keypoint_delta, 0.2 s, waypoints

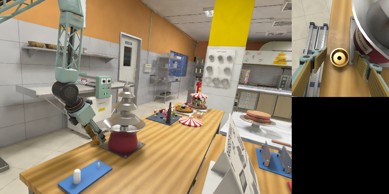R -246 429 844, 30 84 44, 83 0 -56, 82. Camera 1344, 2 20 98, 100 -9 0

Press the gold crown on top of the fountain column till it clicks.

R500501500533500478467501523
